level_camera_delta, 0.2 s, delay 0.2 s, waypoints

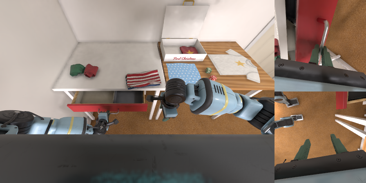R 136 517 224, 0 100 3, -7 -3 100, 60. L -206 700 303, 0 60 80, 0 80 -60, 10. Base. Head 0 55. Camera 737, 0 82 57, 100 0 0

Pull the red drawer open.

R499500500500500500500 L500500455499501501490 B501500500 E500499
